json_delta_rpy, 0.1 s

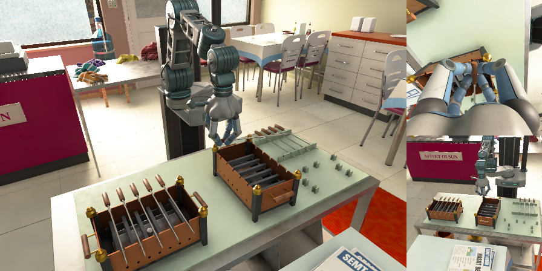R 512 -156 184, -1 1 -100, -43 90 1, 19, tips 0 -18 156, 19 0 157, 0 20 157, -18 0 156. Base. Camera 1155 -561 623, -78 40 -49, 48 88 -3

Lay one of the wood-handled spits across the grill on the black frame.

{"arm": {"position": {"x": 11.7, "y": -17.1, "z": -1.7}, "rotation": {"roll": 0.1, "pitch": 0.0, "yaw": 4.8}, "grip": 0.02}}
